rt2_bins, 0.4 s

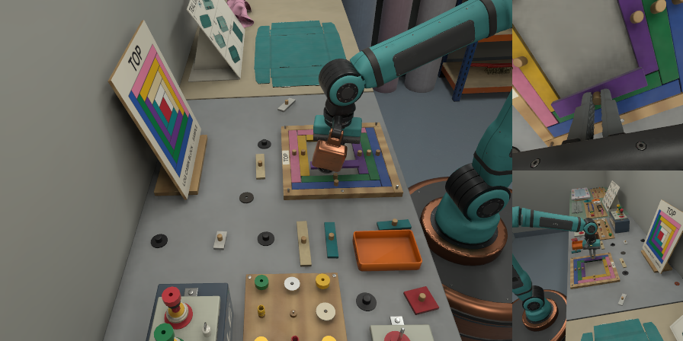R 507 90 59, 0 0 -100, -98 17 0, 10. Camera 638 907 767, 7 -74 -67, -100 -3 -6

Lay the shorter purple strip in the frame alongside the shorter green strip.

0 128 126 109 128 128 128 254
